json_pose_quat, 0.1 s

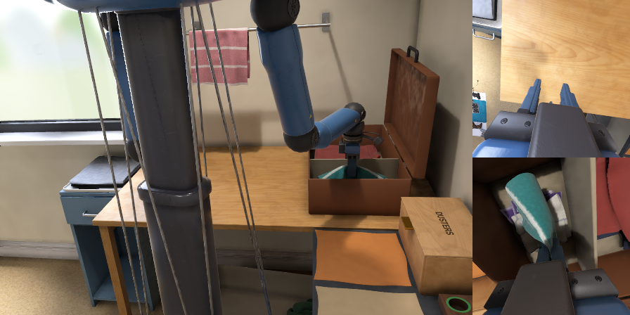R 488 -359 874, 5 0 -100, 99 12 5, 8. L 341 358 982, 20 4 -98, 20 -98 1, 41. Base. Camera -895 -507 1516, 85 37 -38, 37 -93 -8
{"right": {"position": [0.488, -0.359, 0.874], "rotation": [0.019, 0.663, 0.748, 0.020], "gripper": 0.008}, "left": {"position": [0.341, 0.358, 0.982], "rotation": [0.008, -0.989, -0.103, -0.104], "gripper": 0.041}, "base": [0.000, 0.000, 0.000]}

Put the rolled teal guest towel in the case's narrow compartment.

{"right": {"position": [0.488, -0.359, 0.868], "rotation": [0.019, 0.663, 0.748, 0.019], "gripper": 0.006}}
